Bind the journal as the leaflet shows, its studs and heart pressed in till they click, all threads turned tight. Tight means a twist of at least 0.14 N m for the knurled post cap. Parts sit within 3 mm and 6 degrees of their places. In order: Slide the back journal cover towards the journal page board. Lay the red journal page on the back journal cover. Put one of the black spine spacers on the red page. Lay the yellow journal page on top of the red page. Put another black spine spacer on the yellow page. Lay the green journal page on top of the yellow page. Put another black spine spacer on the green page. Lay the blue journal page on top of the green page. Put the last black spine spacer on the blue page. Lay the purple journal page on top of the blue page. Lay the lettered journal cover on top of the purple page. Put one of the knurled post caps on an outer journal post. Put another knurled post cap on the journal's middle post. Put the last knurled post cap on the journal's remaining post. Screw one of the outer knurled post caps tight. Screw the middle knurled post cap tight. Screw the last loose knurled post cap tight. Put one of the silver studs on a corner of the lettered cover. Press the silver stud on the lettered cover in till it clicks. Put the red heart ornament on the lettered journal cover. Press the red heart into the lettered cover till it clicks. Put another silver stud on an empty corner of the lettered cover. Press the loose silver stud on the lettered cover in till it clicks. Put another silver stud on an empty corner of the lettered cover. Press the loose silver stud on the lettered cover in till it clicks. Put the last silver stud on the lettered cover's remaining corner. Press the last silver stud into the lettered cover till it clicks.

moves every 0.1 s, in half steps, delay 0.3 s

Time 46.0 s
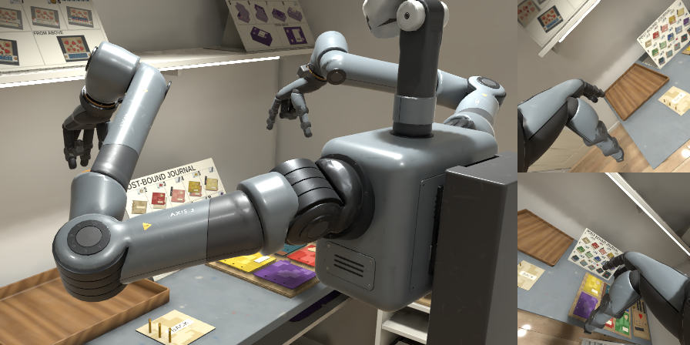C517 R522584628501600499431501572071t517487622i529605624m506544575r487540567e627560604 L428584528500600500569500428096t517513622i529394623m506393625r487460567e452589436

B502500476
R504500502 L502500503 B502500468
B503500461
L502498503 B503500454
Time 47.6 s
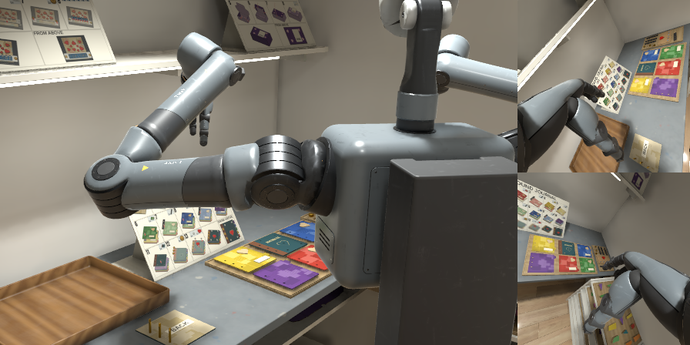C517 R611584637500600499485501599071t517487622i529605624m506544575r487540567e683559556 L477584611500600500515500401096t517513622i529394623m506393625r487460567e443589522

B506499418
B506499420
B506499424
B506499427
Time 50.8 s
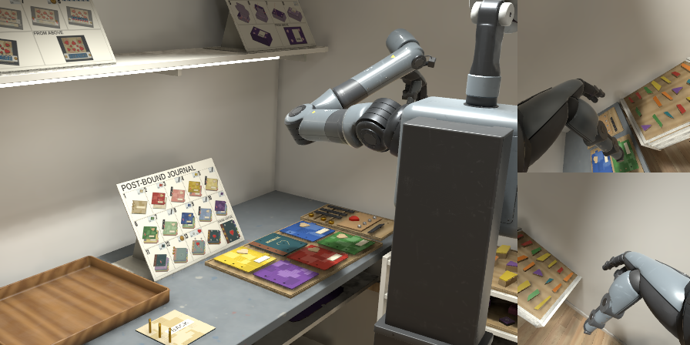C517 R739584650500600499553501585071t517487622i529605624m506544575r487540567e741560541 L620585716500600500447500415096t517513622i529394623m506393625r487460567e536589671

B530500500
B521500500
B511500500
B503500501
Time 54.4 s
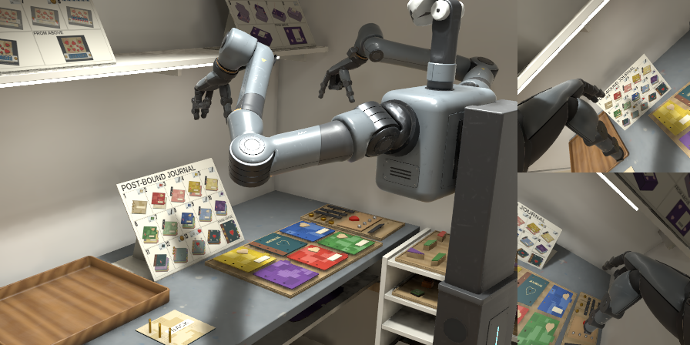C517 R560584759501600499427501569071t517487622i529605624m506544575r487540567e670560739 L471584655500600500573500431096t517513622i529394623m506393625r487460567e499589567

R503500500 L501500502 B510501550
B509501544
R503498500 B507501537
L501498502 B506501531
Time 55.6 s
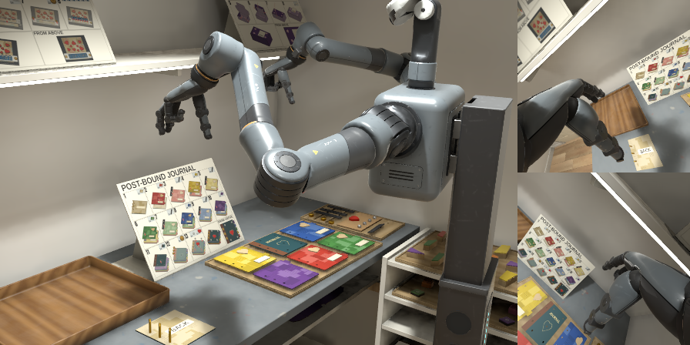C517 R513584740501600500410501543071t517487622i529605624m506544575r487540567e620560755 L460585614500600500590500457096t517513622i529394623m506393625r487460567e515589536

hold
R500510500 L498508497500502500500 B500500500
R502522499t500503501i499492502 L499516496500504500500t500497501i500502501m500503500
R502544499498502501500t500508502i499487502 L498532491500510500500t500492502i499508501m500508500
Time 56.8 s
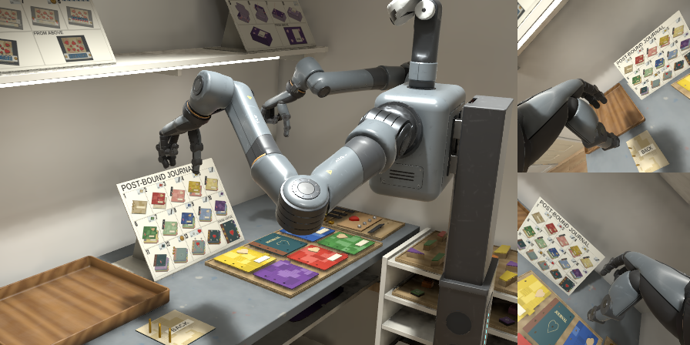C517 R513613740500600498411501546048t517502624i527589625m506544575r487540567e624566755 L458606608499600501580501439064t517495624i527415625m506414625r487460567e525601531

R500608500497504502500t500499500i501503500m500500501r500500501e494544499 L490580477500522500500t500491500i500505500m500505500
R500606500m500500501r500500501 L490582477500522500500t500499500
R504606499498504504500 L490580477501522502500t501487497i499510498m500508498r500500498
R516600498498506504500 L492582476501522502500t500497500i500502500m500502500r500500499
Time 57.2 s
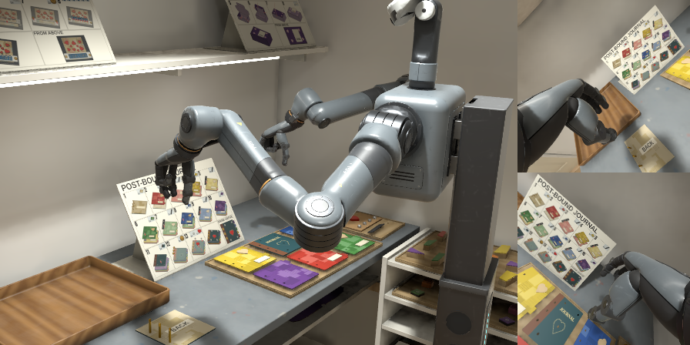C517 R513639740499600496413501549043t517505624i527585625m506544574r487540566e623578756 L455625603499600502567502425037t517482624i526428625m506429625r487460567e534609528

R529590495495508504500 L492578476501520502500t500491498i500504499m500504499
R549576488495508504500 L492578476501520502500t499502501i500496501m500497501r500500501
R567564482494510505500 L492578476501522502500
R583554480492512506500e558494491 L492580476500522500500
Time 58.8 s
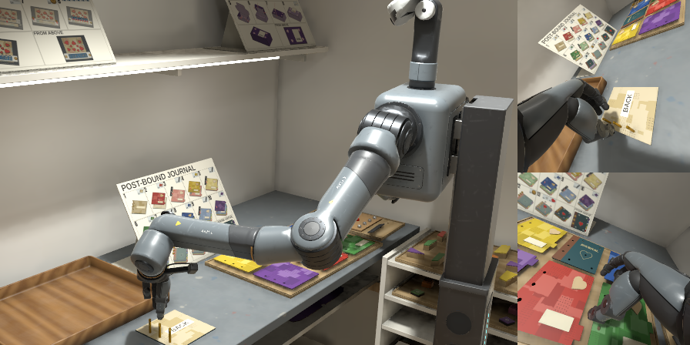C517 R564689727482597481430501571046t517504624i527588625m506544575r487540567e654586746 L448687586500600505515505401030t517476624i526430625m506430625r487460567e533622539

hold
hold
L500508500
L501516502
L501526504498502501500
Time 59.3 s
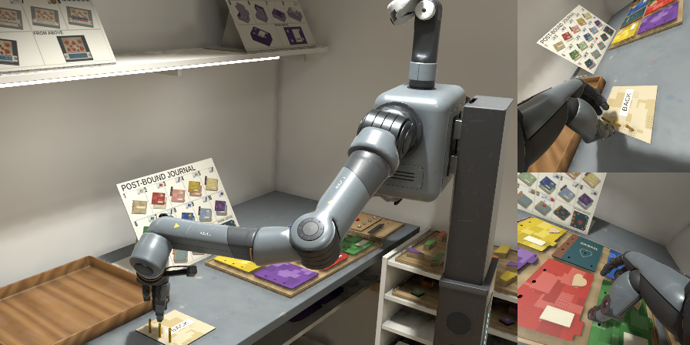C517 R564689727482597481430501571046t517504624i527588625m506544575r487540567e654586745 L448687586500600505514505401030t517476624i526430625m506430625r487460567e533622540

L500534503
L500536503
L500532500
L500524500
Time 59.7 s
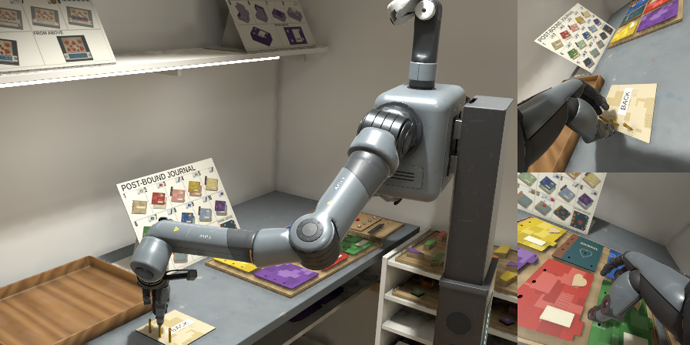C517 R564689727482597481430501571046t517504624i527588625m506544575r487540567e654586745 L448691586499600505513505401030t517476624i526430625m506430625r487460567e532624542

L500516500
hold
hold
Lt500496500i500503500m500503500
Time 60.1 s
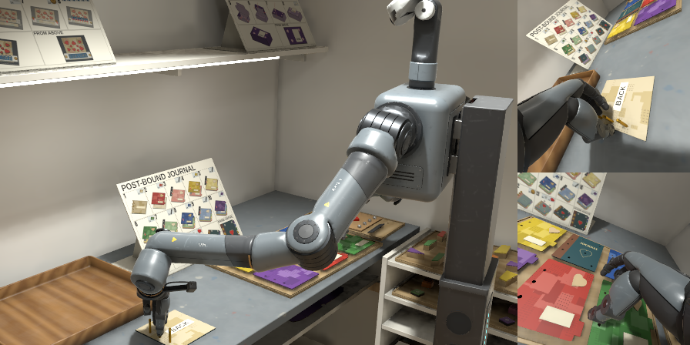C517 R564689727482597481430501571046t517504624i527588625m506544575r487540567e654586745 L448698587499600505513505401030t517476624i526430625m506430625r487460567e531625544

Lt500494500i499505500m500505500
Lt500494500i499506500m500505500
Lt500495500i499506500m500505500
Lt500495500i499506500m500505500
Lt500495500i499506500m500505500
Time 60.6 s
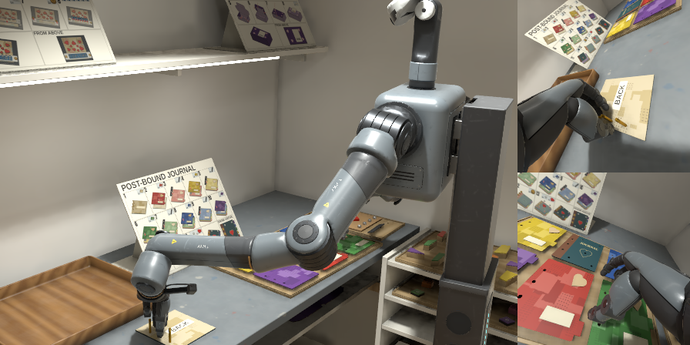C517 R564689727482597481430501571046t517504624i527588625m506544575r487540567e654586745 L448698587499600505513505401022t517472624i525434625m506434625r487460567e531625544

Lt500495500i499506500m500505500
Lt500495500i499506500m500505500
Lt500495500i499506500m500505500
Lt500495500i500505500m500506500
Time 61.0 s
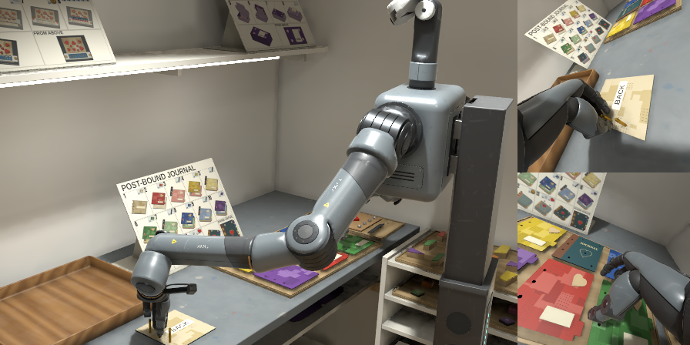C517 R564689727482597481430501571046t517504624i527588625m506544575r487540567e654586745 L448698587499600505513505401010t517466624i525441625m506440625r487460567e531625544

L501500502t500495500m500505500
L504500505t501490497i499507498m500505498r500500499
L506500511t502481492i499512495m500508495r500500497
L513500520t504474487i499515493m500511493
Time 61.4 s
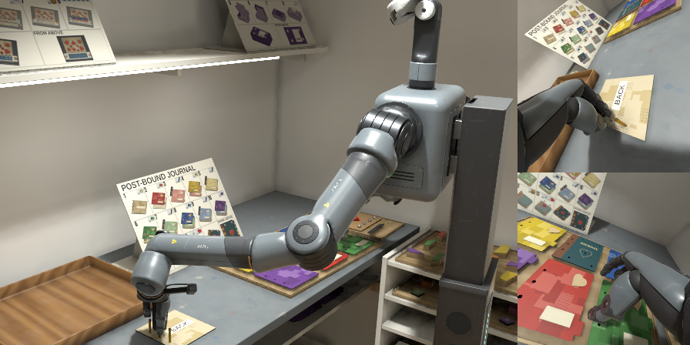C517 R564689727482597481430501571046t517504624i527588625m506544575r487540567e654586745 L448698587499600505513505401000t517461624i524446626m506446625r487460567e531625544

L517500530r500500497
R500500500 L525500539t504479490i499514494m500508496r500500497
L529500545t504480490i499513494r500500497
L531502547i499514494r500500497
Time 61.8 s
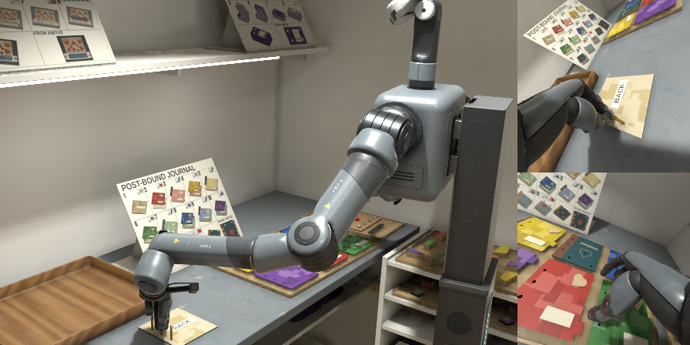C517 R564689727482597481430501571046t517504624i527588625m506544575r487540567e654586745 L450698590499600505513505401000t516454621i524450624m506451622r487460564e533626544

L531502547r500500497
L532502549
L531502547r500499498
L532502549t505478489i499517493m500509495r500499498
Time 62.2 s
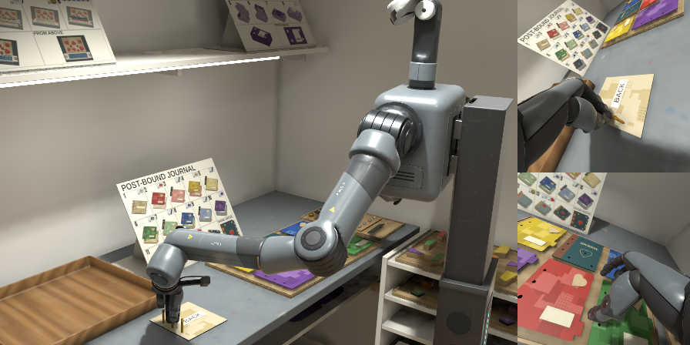C517 R564689727482597481430501571046t517504624i527588625m506544575r487540567e654586745 L456698599499600505514505401000t516453621i524449625m506451623r487460560e537629543

L532502549t505479490i499516493
L532502549t504480490m500508495r500499499
L531502547
L531502547r500499499
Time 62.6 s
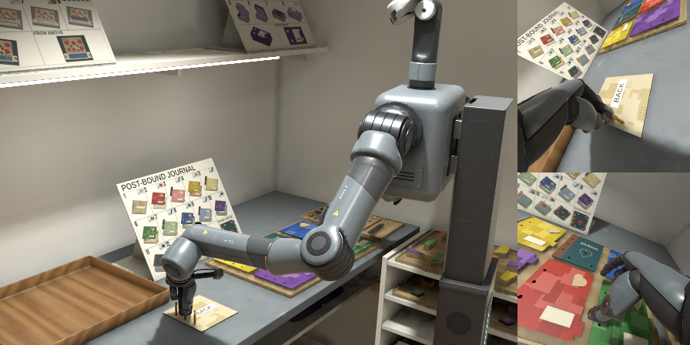C517 R564689727482597481430501571046t517504624i527588625m506544575r487540567e654586745 L462698610499600505514505401000t516453621i524448625m506451623r487459558e541631544

L529502548t505478489i499517493m500509495
L531502547
L529502545i499516493
L526502541t505479490
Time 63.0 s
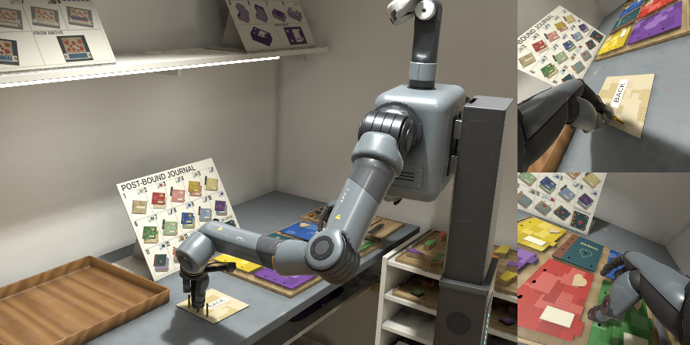C517 R564689727482597481430501571046t517504624i527588625m506544575r487540567e654586745 L469698620499600505514505401000t516454621i524449625m506451622r486458557e543633546

L521502534t505478490i499516493
L515502524
L510502513t505477489
L505502506
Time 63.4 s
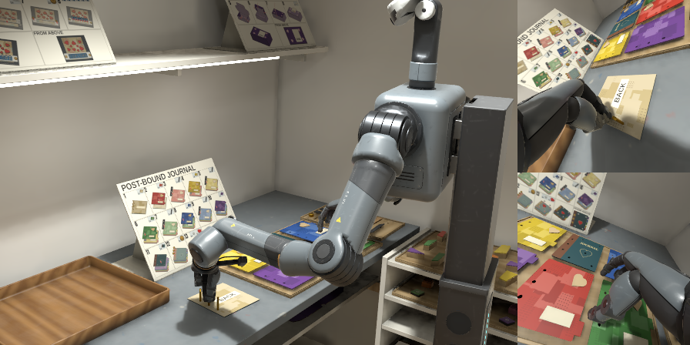C517 R564689727482597481430501571046t517504624i527588625m506544575r487540567e654586745 L475698629499600505514505401000t515455622i524450625m506452622r486457556e545636548

Lt505476488m500509495
Lt504486493i500505498m500502498r500501502
Lt502505500i501492501m500489501r500501505
L500500500t501520501i502483500m500480502r500502509
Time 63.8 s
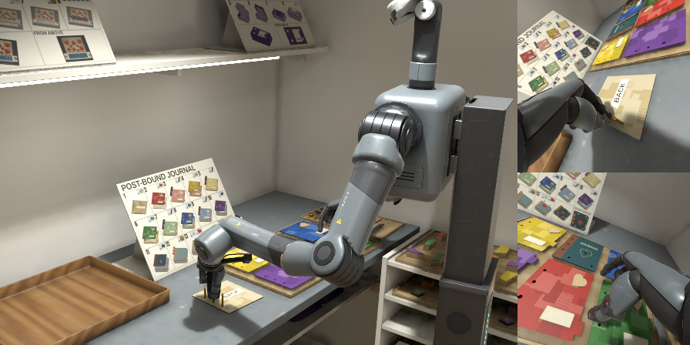C517 R564689727482597481430501571046t517504624i527588625m506544575r487540567e654586745 L477698632499600505514505401000t515455622i524451624m506452622r486457556e545636549

Lt500522502i502483500r500501508
Li502484500m500486502
Li501488499m500493501
Li501492498m500495500r500500501
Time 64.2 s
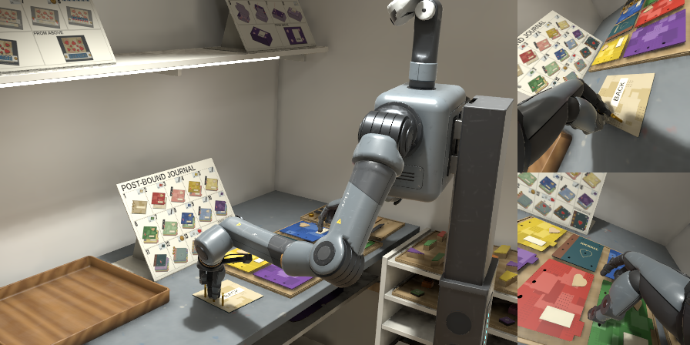C517 R564689727482597481430501571046t517504624i527588625m506544575r487540567e654586745 L477698632499600505514505401008t517464622i525440625m506439624r487459563e545636549

Li500500499
Li500503500
Li500505501
Lm500501500
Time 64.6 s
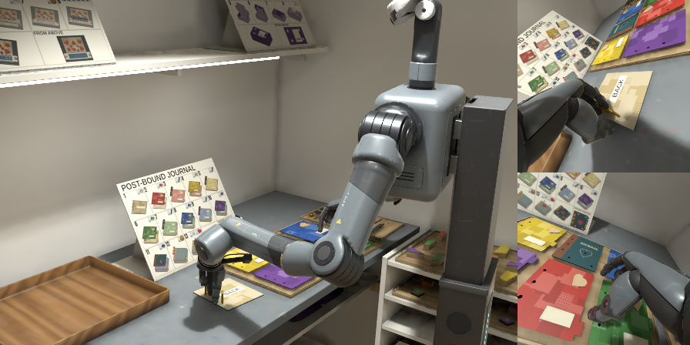C517 R564689727482597481430501571046t517504624i527588625m506544575r487540567e654586745 L477698632499600505514505401031t517475623i526426624m506429625r487459566e545636549

Li500503501m500502500
Lm500503500
hold
L500492500
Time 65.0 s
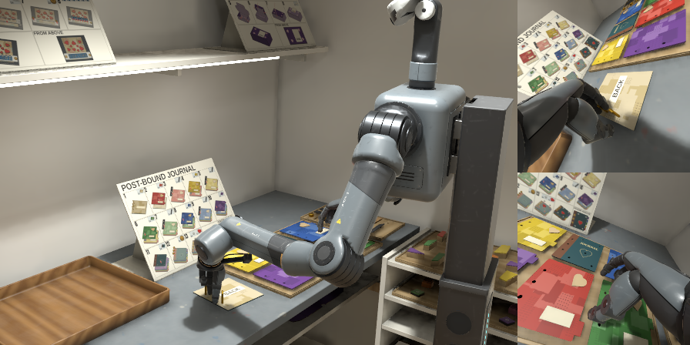C517 R564689727482597481430501571046t517504624i527588625m506544575r487540567e654586745 L477698632499600505514505401030t516476623i526431625m506429625r487459567e545636549

L500482500
L500466500
L500452500i500499499
L501438502
L501434502i500499500
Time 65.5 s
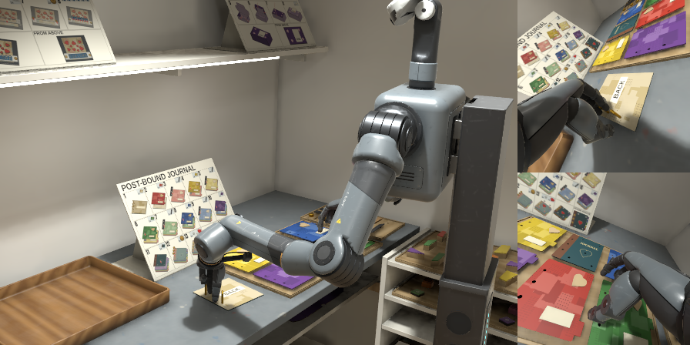C517 R564689727482597481430501571046t517504624i527588625m506544575r487540567e654586745 L477695632499600505514505401028t516476623i525432625m506430625r487459567e545636548

L500448500
L500466500
L500484500
L500496500
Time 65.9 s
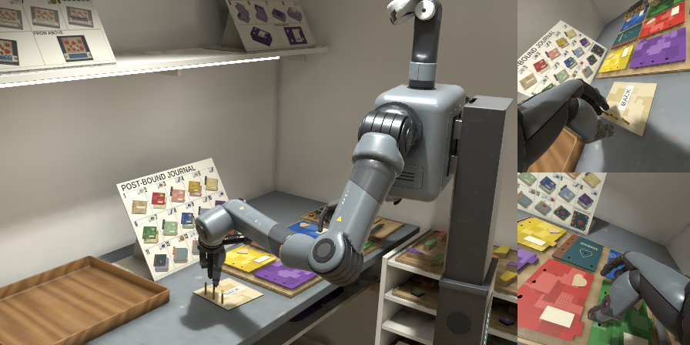C517 R564689727482597481430501571046t517504624i527588625m506544575r487540567e654586745 L477683632498600505514505401029t516476623i526431625m506431625r487459567e543633545

hold
hold
L500500500t500501500i500498500m500501500
Lt500509502i501489502m500507496
Lt500522502i502477502m500521478
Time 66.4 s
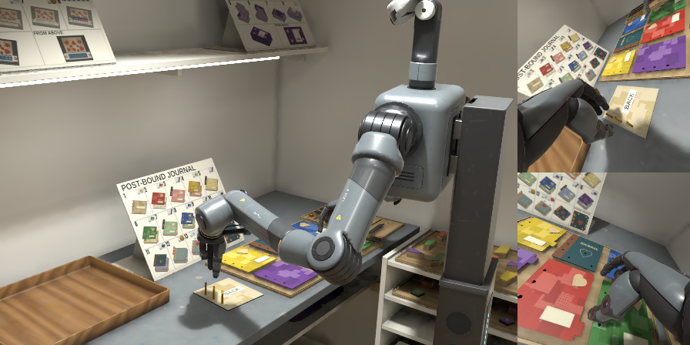C517 R564689727482597481430501571046t517504624i527588625m506544575r487540567e654586745 L477680632499600505514505401029t516476623i526431625m506431625r487459567e543633545

Lt500531499i503470499m500523462
Lt500528497i502476497m500515462
Li501486497m500504476
Lt501508498m500502490
Lm500501494
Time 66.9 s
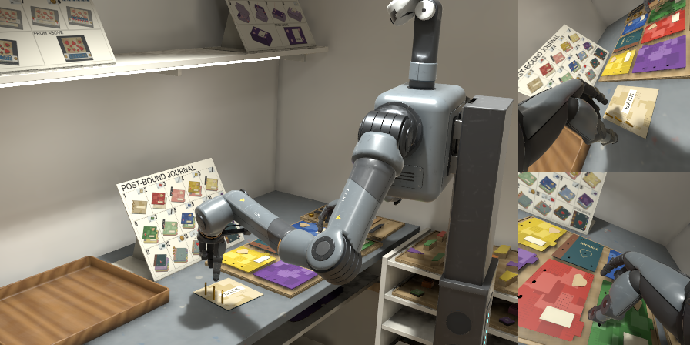C517 R564689727482597481430501571046t517504624i527588625m506544575r487540567e654586745 L477680632499600505514505401055t516500625i528404626m506454595r487459567e543633545

Lm500501495
Lt500501500
Lm500500499
L504500505500500497500
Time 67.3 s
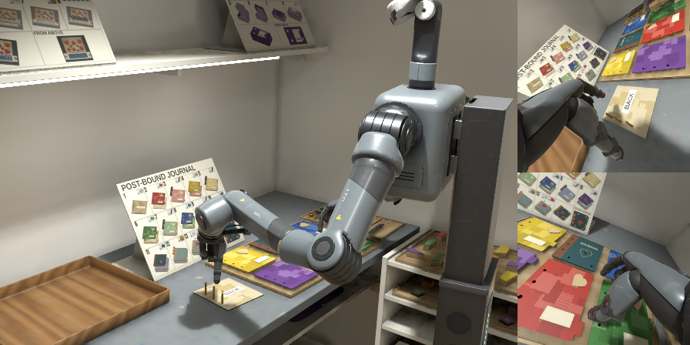C517 R564689727482597481430501571046t517504624i527588625m506544575r487540567e654586745 L477680632499600505514505401070t517512622i529395624m506456577r487459567e543633545

L510502513499498496500
L517504525497494492500e493502510
L525506536493490490500e488502514
L534508545490488487500e484504519
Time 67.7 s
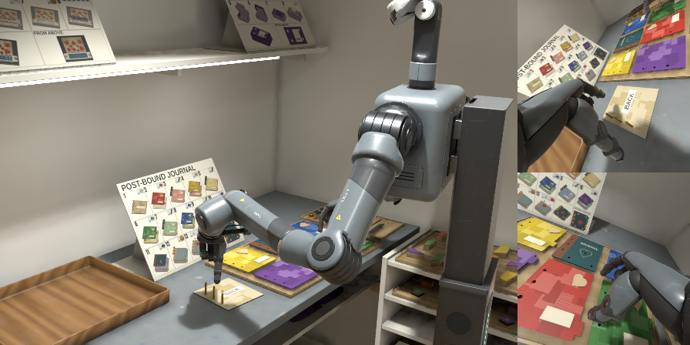C517 R564689727482597481430501571046t517504624i527588625m506544575r487540567e654586745 L477680633500600505514505401071t517513622i529395624m506456575r487459567e543633545

L541508554491486484500e483506523
L549506561491484484500e482506529
L554506567488480487500e480504533
L560504573486476488500e477504535
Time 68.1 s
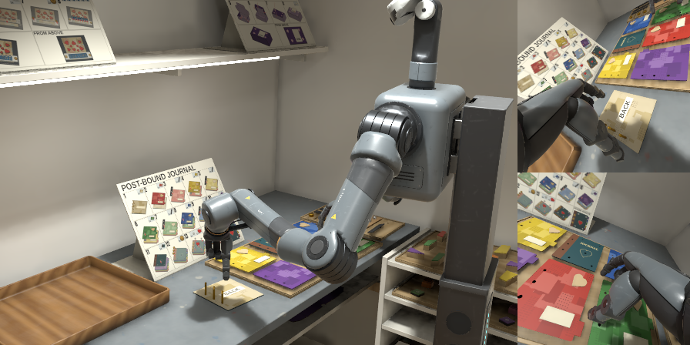C517 R564689727482597481430501571046t517504624i527588625m506544575r487540567e654586745 L484681641508600499522498402071t517513622i529395624m506456575r487459567e540634549

L567502575487474490500e476504538
L568500574490472493500e476502538
L570496572492470496500e475500539
L572494568496468498500e475498539
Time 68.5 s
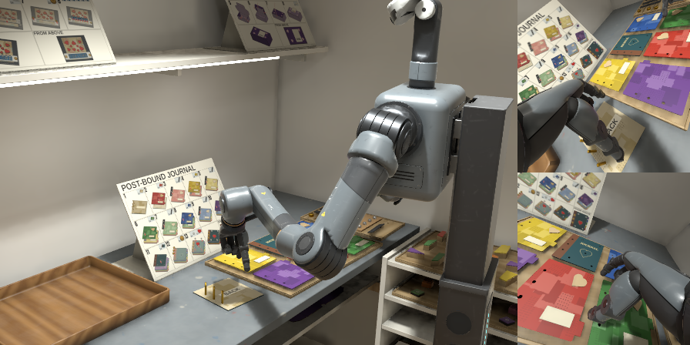C517 R564689727482597481430501571046t517504624i527588625m506544575r487540567e654586745 L496682656519598492536486408071t517513622i529395624m506456575r487459567e535635557

L574492564498468501500e477496540
L573490560502468503500e477496540
L570490552506468505500e478494537
L566488548511470504500e479492536
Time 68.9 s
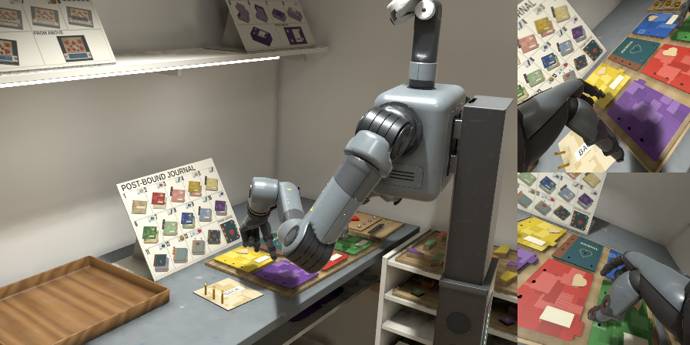C517 R564689727482597481430501571046t517504624i527588625m506544575r487540567e654586745 L512681671523597492555480419071t517513622i529395624m506456575r487459567e529635566

L563488540514474505500e481490534
L558488534514478505500e483492530
L553488527515480504500e485492529
L546490521514484502500e487492522
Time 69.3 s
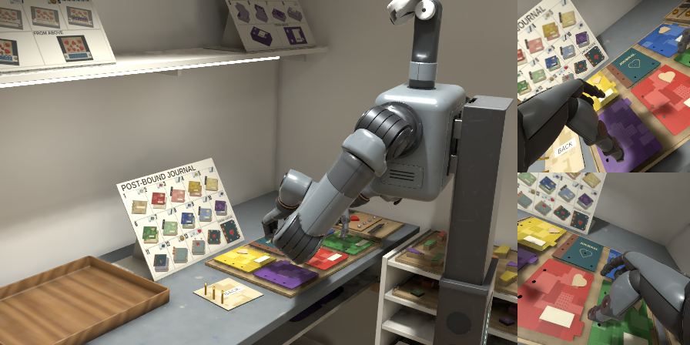C517 R564689727482597481430501571046t517504624i527588625m506544575r487540567e654586745 L527678682520598502573487433071t517513622i529395624m506456575r487459567e525633574

L539492515514486502500e489492518
L530494510511490502500e491494514
L519496506508494501500e494496509
L510496503504496499500e498498504
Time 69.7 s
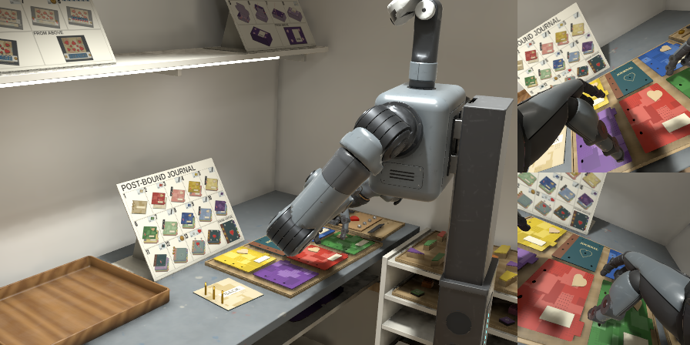C517 R564689727482597481430501571046t517504624i527588625m506544575r487540567e654586745 L538676688516598515582496443071t517513622i529395624m506456575r487459567e522631580

Le500498503
hold
hold
L500510500
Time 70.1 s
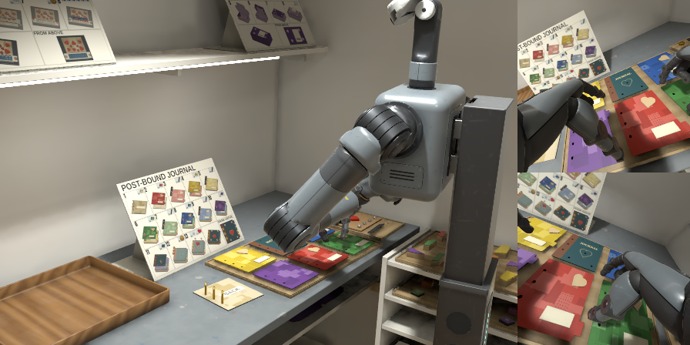C517 R564689727482597481430501571046t517504624i527588625m506544575r487540567e654586745 L541675690515597521585499447071t517513622i529395624m506456575r487459567e521631581

R500502500 L500520500t500496501i500503501
R500508500 L502536499t500491502i499508501
R500512500 L502548499t500486502i499512501
R500514500 L499558498t500487501i499510500e509508498
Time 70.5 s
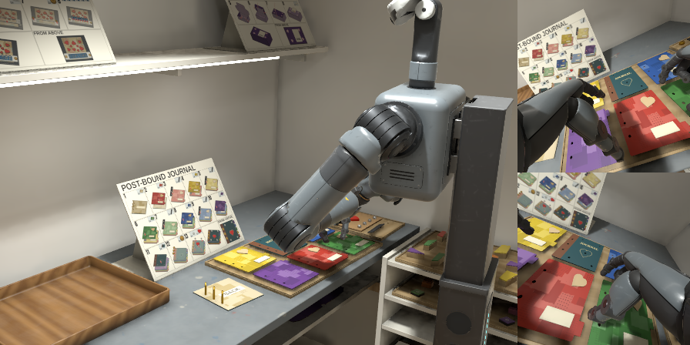C517 R564689727482597481430501571046t517504624i527588625m506544575r487540567e654586745 L541677690515597521585499447070t517513622i529396624m506456575r487459567e522631581

R500514500 L499558498t500492500i500506498e507508500
R500514500 L499548498i500499499e510508500
R500512500 L502534499i500502500e510506500
R500508500 L502520499t500503499
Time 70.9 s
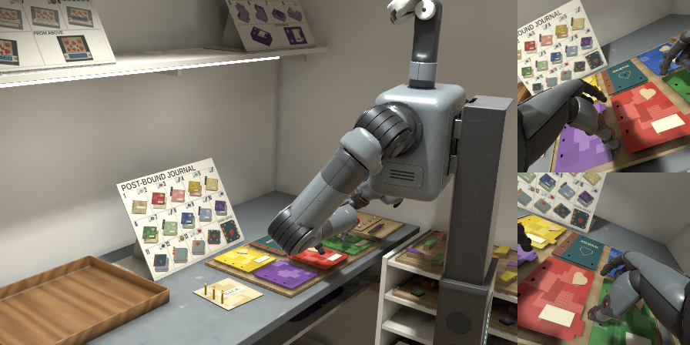C517 R564692727482597481430501571046t517504624i527588625m506544575r487540567e654588745 L541687690515597521584499446051t517500624i528409626m506456575r487459567e523633580

R500504500 L500510500t500497501i499513500m500500499r500500499
Lt500499500i500501500m500501500r500501500
Lt500492500i500505500m500500499r500500499
L500500500t500500499i501494500m500500501r500500501
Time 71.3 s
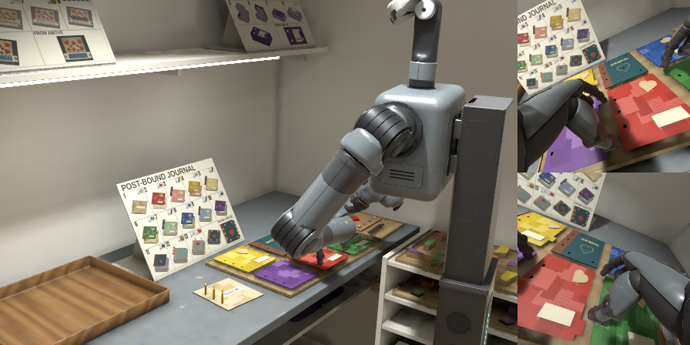C517 R564694727482597481430501571046t517504624i527588625m506544575r487540567e654591744 L541694690515597521584499447047t517498624i527413625m506456575r487459566e525634581

hold
hold
hold
hold
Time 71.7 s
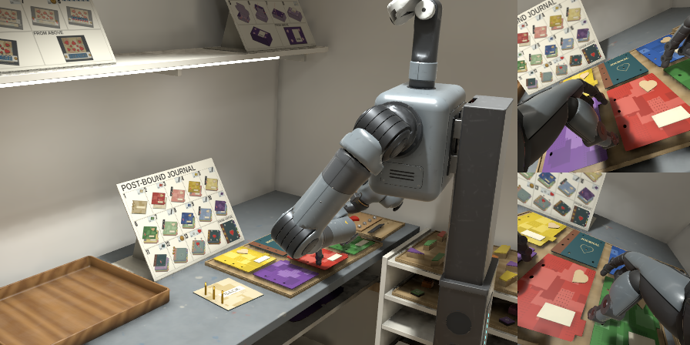C517 R564694727482597481430501571046t517504624i527588625m506544575r487540567e654591744 L541694690515597521584499447044t517495624i527413625m506456575r487460567e525634581

R499506498 L499504498m500500499
R497514500 L499510498
R497524500 L497518500
R497530500 L498520501501500502500
R496530498 L500520500
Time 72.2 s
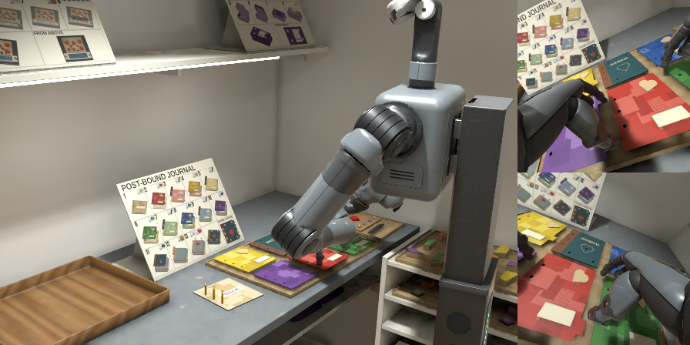C517 R564695727482597481430501571046t517504624i527588625m506544575r487540567e654593744 L541695690515597521585499447046t517496624i527411625m506456575r487460567e526634580

R499524498 L502518499
R500516497 L503510500
R499510496 L501506502
R496508495t500501500 L504502505
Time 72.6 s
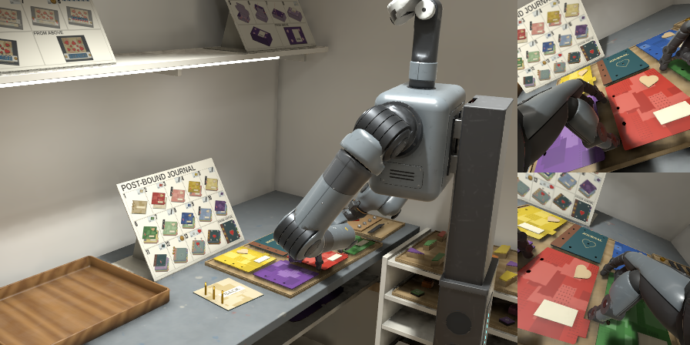C517 R563701727482597481430501571045t517504624i527588625m506544575r487540567e654599742 L541699690514597522584500446046t517496624i527411625m506456575r487460567e527635581

R495508494 L505502506
R496508491 L505502506
R497508492t503501500 L502502506
R497508492501502502500 Lr500500499
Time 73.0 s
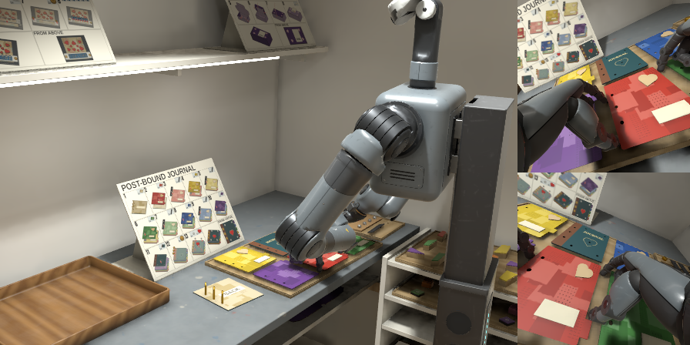C517 R563702726483597481429502571046t515503623i527588625m506544575r487540567e654600742 L542700691514597522584499446046t517496624i527411625m506456575r487460567e528636582

Rt504501500 L502502503t501499500m500500499
Rt505501501 Lr500500498
Ri500501500
Rt505502501
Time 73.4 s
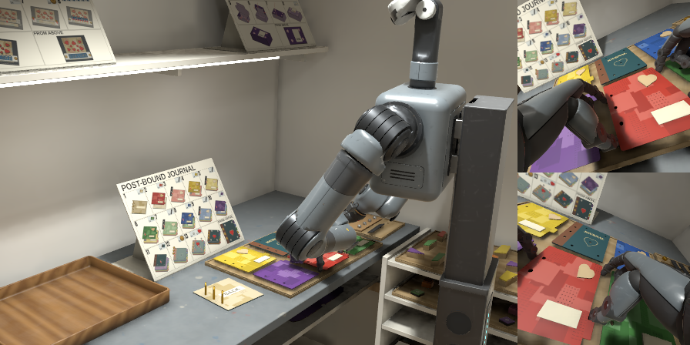C517 R562702726483597481430502571046t514504623i527588625m506544575r487540567e653600742 L542700691514597521585499447046t516497623i527411625m506456575r487460567e528636582

R498504494 L502498503
R498500494t505502500 L502494503
R495486494t505501500 L500482503m500500499e491494502
R492472493i500499500 L498468501e484490499
R486462485 L492458493
R476458475e486488511 L482458483
